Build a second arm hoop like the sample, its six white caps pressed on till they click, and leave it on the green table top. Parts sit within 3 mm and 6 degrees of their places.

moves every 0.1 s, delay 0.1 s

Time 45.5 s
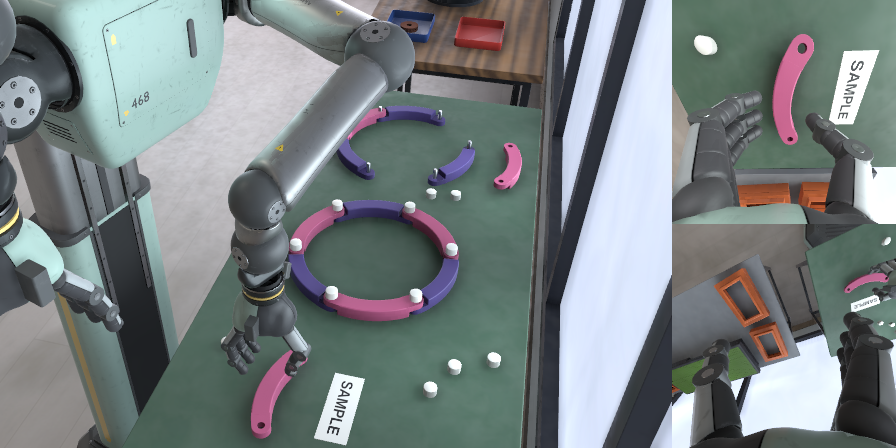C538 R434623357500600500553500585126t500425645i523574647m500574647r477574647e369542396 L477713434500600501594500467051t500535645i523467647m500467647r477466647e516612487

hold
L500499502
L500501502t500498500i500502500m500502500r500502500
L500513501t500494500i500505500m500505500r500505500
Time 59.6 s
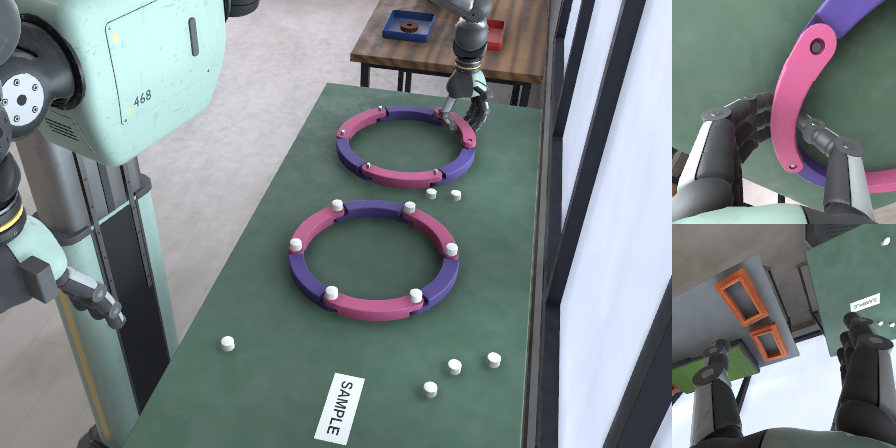C538 R434623357500600500553500585126t500425645i523574647m500574647r477574647e369542395 L578724632502600501407502464025t500522644i523481646m500479646r477480646e514613616

L498504499
L498504500
L499503500
hold
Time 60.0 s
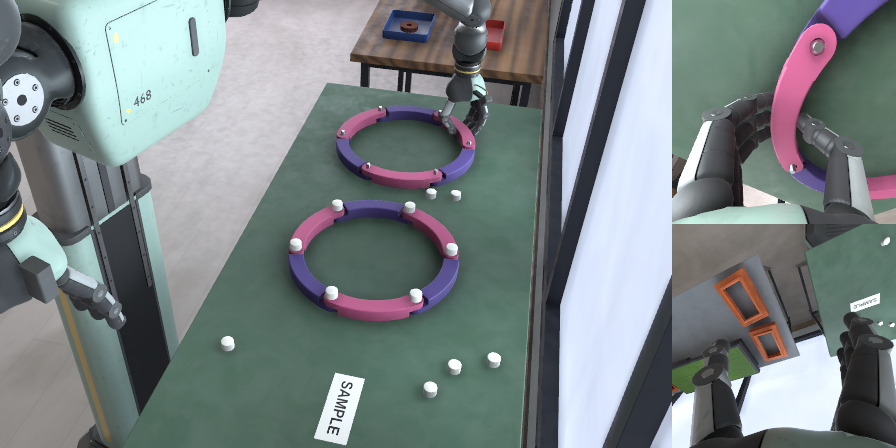C538 R434623357500600500553500585126t500425645i523574647m500574647r477574647e369542395 L578726632502600501407502464025t500522644i523481646m500479646r477480646e515614615

L498499499
hold
hold
L499500500t500492498i500504499m500506499r500504499
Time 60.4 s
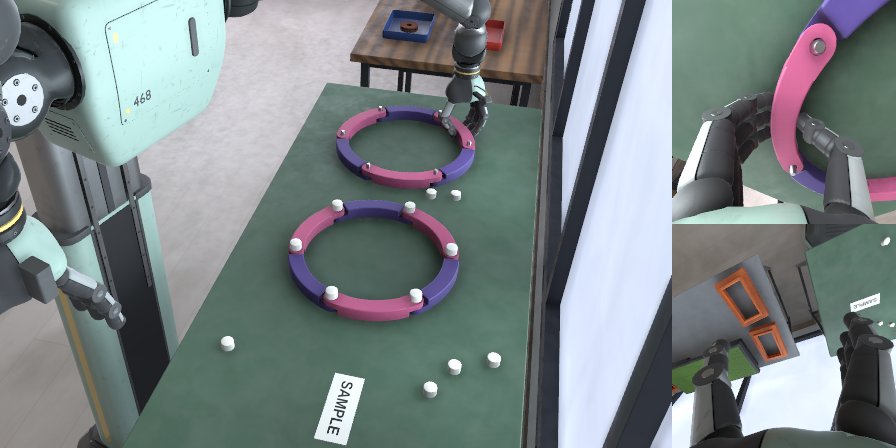C538 R434623357500600500553500585126t500425645i523574647m500574647r477574647e369542395 L578727632502600501407503464027t500523644i523480646m500478647r477480646e515614615

Lt500499500i500501500m500501500r500501500
Lt500501500i500499500m500499500r500499500
hold
Lt500501500i500499500m500499500r500499500
Li500499500m500499500r500499500
L499494500500500501500t500504500i500496500m500496500r500496500
L499487500t500509500i500491500m500492500r500492500
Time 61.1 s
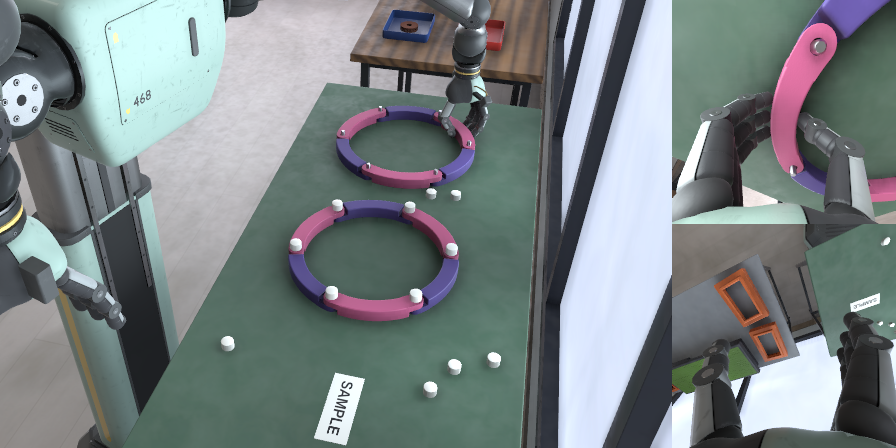C538 R434623357500600500553500585126t500425645i523574647m500574647r477574647e369542395 L578727632502600501407502464029t500524644i523479646m500477647r477479646e515614615

L500477500t500512500i500488500m500490500r500489500
L499471500500500501500t500509500
L499474500499500501500m500495500r500494500
L499483500
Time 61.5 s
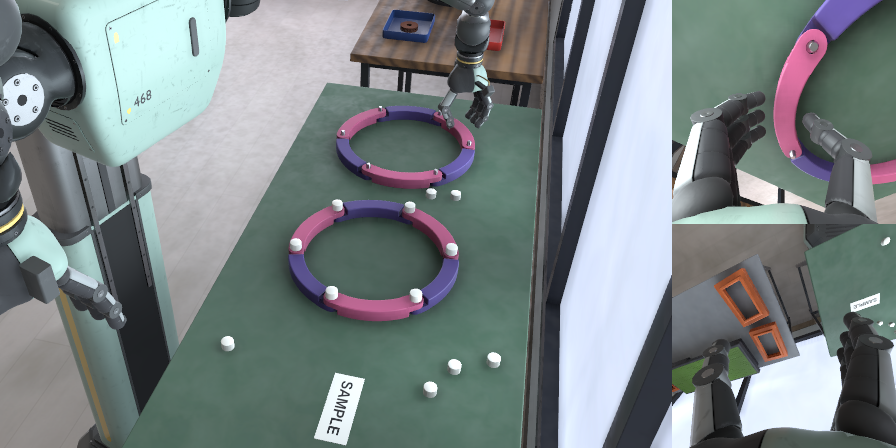C538 R434623357500600500553500585126t500425645i523574647m500574647r477574647e369542395 L578717632501600500407501464048t500534645i523468646m500468647r477469646e513611617

L499491500
hold
L499499500
hold
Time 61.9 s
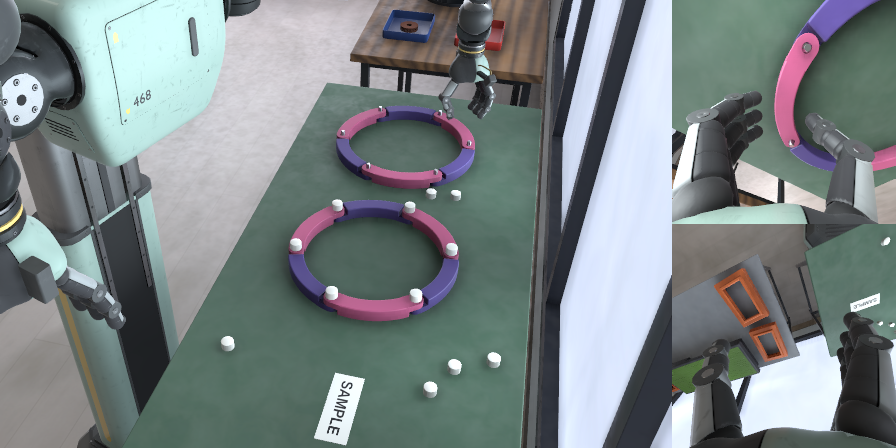C538 R434623357500600500553500585126t500425645i523574647m500574647r477574647e369542395 L578714632500600500407500464051t500535644i523467646m500467647r477467646e512610617

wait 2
Lt500503501i500496501m500498500r500496501
Lt500512504i500482502m500488503r500481502
Lt500523504i500460499m500474503r500460499
Lt500533501i500445489m500468501r500445489
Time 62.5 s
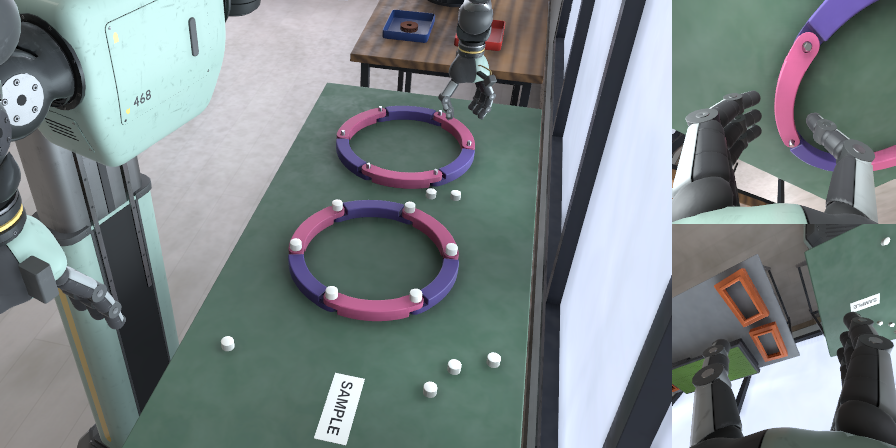C538 R434623357500600500553500585126t500425645i523574647m500574647r477574647e369542395 L578714632500600500407500464062t500540647i523457648m500461648r477457648e512610617

Lt500530498i500455487m500470497r500455487
Li500471487r500470486
Lt500512497i500483488r500482488
Lt500508498i500490492
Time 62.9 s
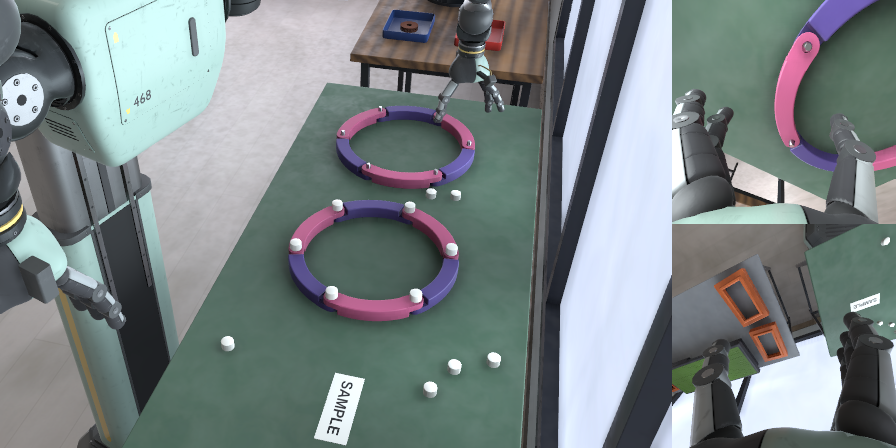C538 R434623357500600500553500585126t500425645i523574647m500574647r477574647e369542395 L578714632500600500407500464125t500571647i523405636m500428647r477406636e512610617

Lt500504499
L498497496500501500500t500498499i500496496m500503500
L497493489500503500500t500492500m500507500
L496491477500505500500t500490499m500510500
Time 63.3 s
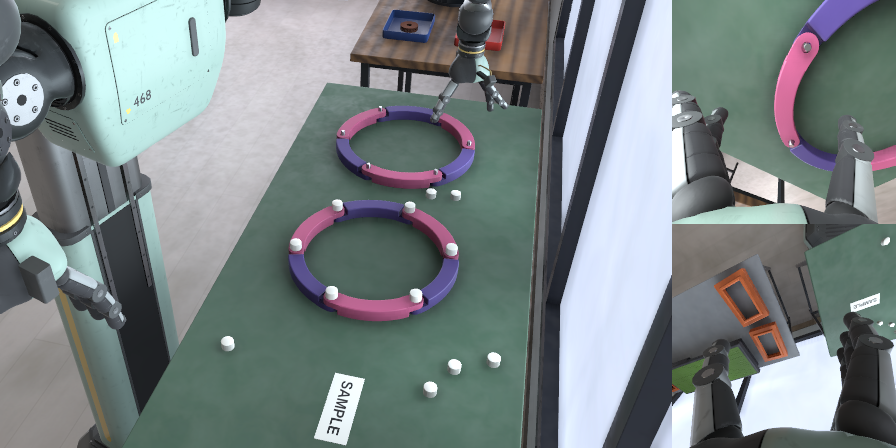C538 R435623357500600500553500585126t500425645i523574647m500574647r477574647e369542395 L578714631500600500406500465126t500573646i523402633m500428647r477398630e511610618

L493492464501508499500t500490499m500511500
L491492451501512499500t500491499m500511499
L490492442500514499500t500492500m500511500
L490493437500515499500t500494500m500511500
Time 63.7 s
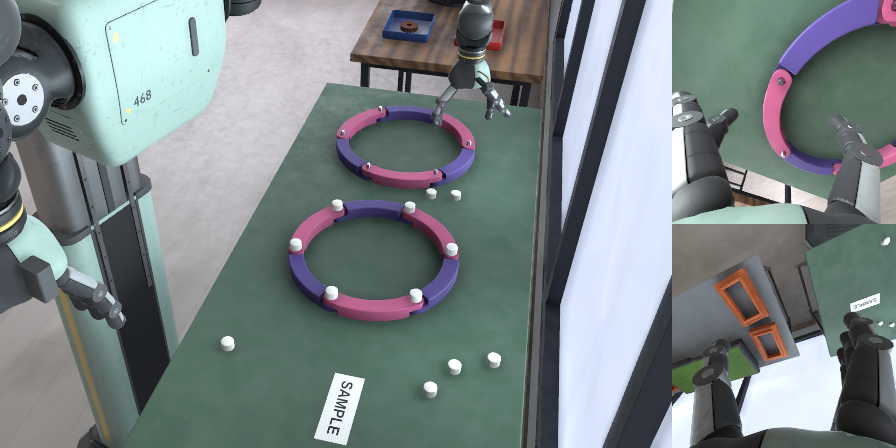C538 R434623357500600500553500585126t500425645i523574647m500574647r477574647e369542395 L575711613501600500402501479103t500562645i523402633m500442647r477398630e508608621

L489495436500515500500t500494500m500511500
L489495436500515500500t500493500m500512500
L489495437500516499500t500492500m500512500
Re500500500 L490496437499516499500t500492500m500512500e520498483
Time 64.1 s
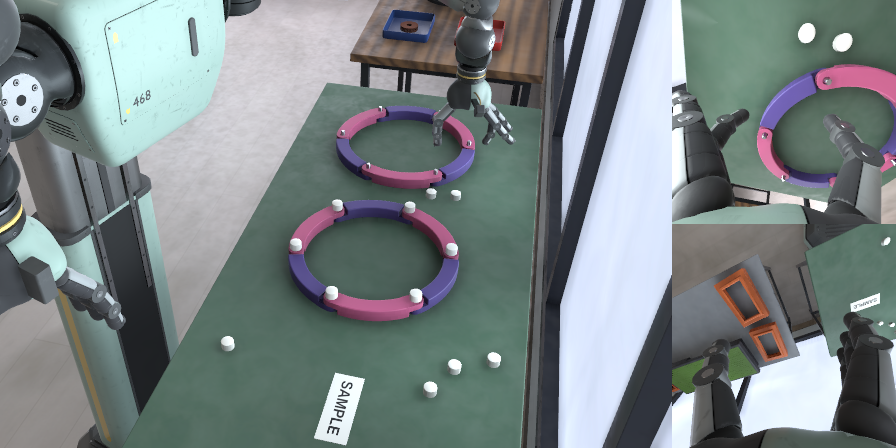C538 R434623357500600500553500585126t500425645i523574647m500574647r477574647e369542395 L572709584502600501400502502083t500555645i523402633m500455647r477398630e513609617

L489497437499515500500t500491500m500512500
L490495435500515500500t500491500m500505500
L488498436500516500500t500491500m500505500
L490499436499516499500t500491500m500503500
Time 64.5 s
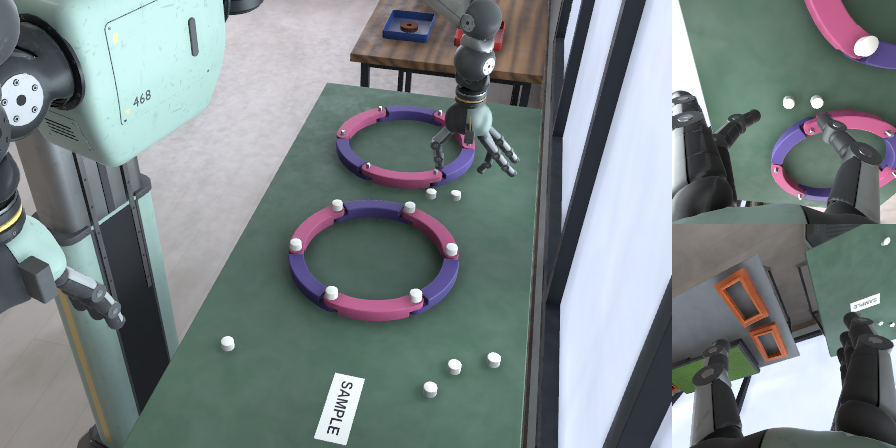C538 R434623357500600500553500585126t500425645i523574647m500574647r477574647e369542395 L568708556503600500403503526063t500547645i523402633m500466647r477398629e524608606

L490499437499515499500t500491500
L489499437499515499500t500490500m500502500e527499458
L489499437499515500500t500498499m500505499
L490499436499515500500t500494498i500498498m500513497r500503503
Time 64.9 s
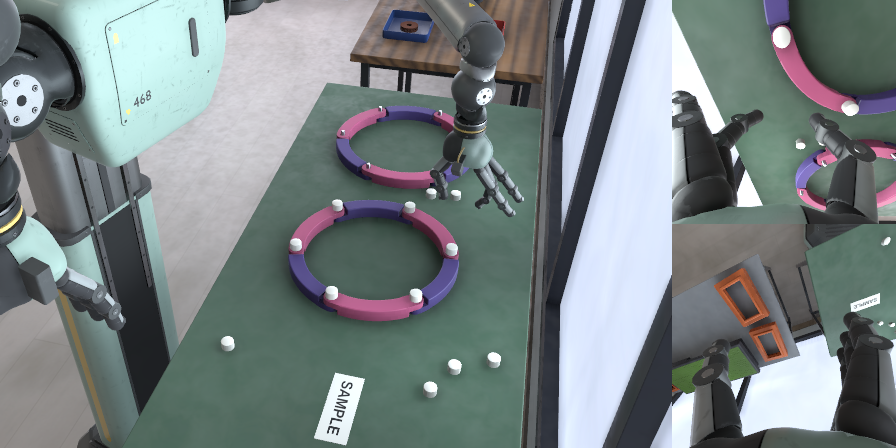C538 R434623357500600500553500585126t500425645i523574647m500574647r477574647e369542396 L564708528504600498412504548051t500537645i523402633m500468647r477398629e535609588

L490501437500515499500t500498500i500495496m500501500r500499500
L490502437499516499500t500497500m500501500
L490502437499516499500t500498501i500496496m500493502e513501443
L489502437499515499500i500496497e509500441
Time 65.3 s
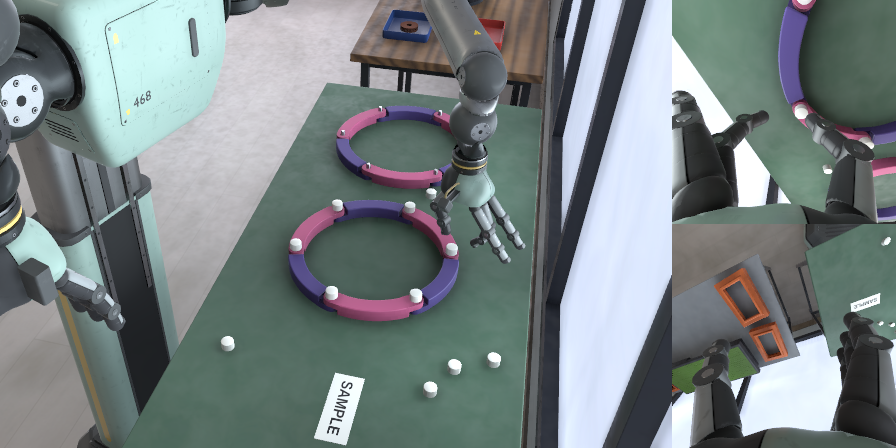C538 R434623357500600500553500585126t500425645i523574647m500574647r477574647e369543396 L560709499503600497426505567044t500534645i523400631m500473646r477398630e543610564

L490502438499515499500t500499500e504504442
L490504436499515500500e499505440
L490505438499515500500e495504439
L490506441499515499500e491505440
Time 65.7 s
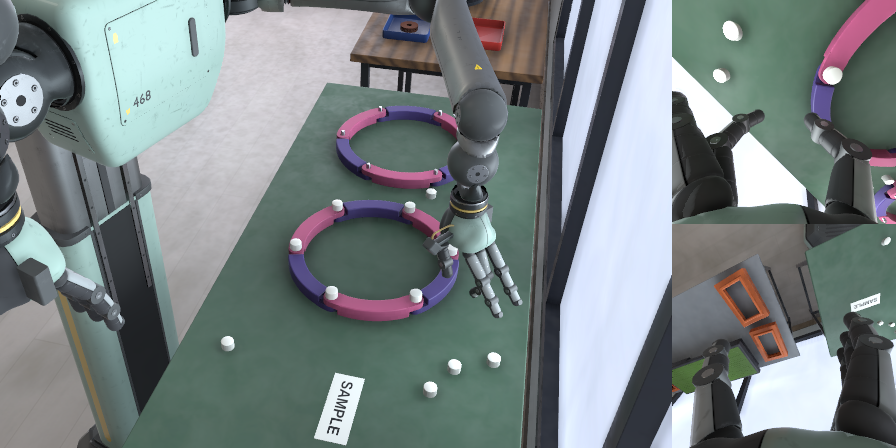C538 R434623357500600500553500585126t500425645i523574647m500574647r477574647e369542395 L556711471503600495443506582046t500533645i523398629m500469647r477399630e543611538

L491509447499513499500e487507447
L493511461499510500500e487508458
L496513475499506500500
L498510487499503499500
